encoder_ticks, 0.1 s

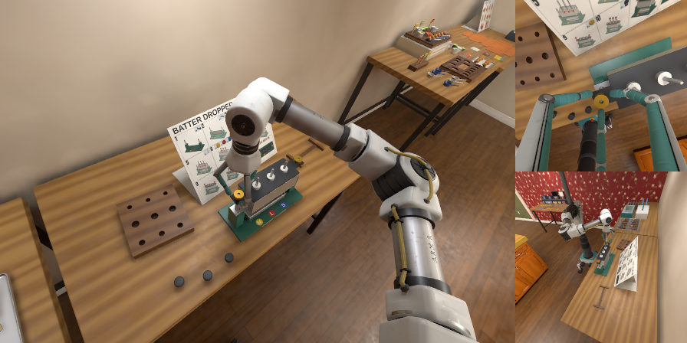R joints 90 69 -77 94 -90 102 -7, 500 -380 1049, 0 0 -100, -85 -53 0, 40, tips 0 -26 200, 23 13 199, -23 13 199. Torso joints 379. Base. Camera 266 -92 1627, 34 -53 -78, -73 -67 13
3077,2833,1167,3116,1023,3203,1965,40,0,-26,200,23,13,199,-23,13,199,379,0,0,2048

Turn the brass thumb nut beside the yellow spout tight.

3081,2834,1163,3114,1026,3201,1570,40,0,-26,200,22,13,199,-23,13,199,379,0,0,2048
